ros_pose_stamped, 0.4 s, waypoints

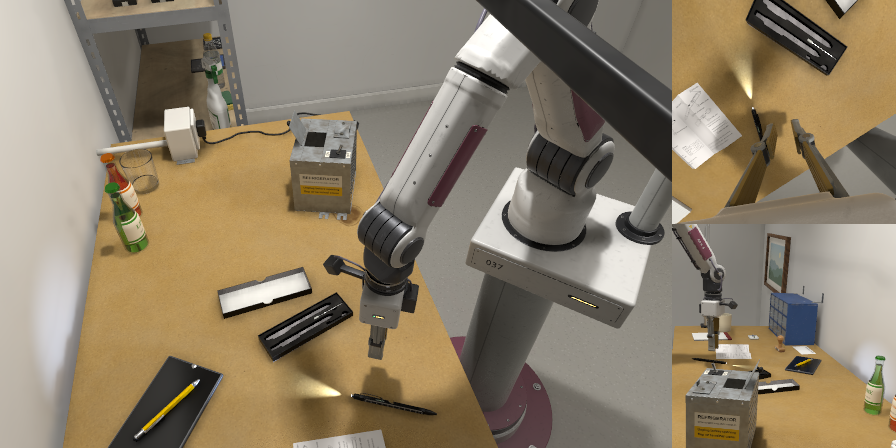R 435 -160 856, 0 -3 -100, -95 -32 1, 26. Camera 871 48 1629, -59 -39 -71, -54 84 -2
pose: {position: {x: 0.4353, y: -0.1596, z: 0.8562}, orientation: {x: 0.814, y: -0.581, z: 0.008, w: 0.013}}
gripper: {position: 0.0262}

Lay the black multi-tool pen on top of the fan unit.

pose: {position: {x: 0.4822, y: -0.0976, z: 0.8184}, orientation: {x: 0.810, y: -0.586, z: 0.001, w: -0.001}}
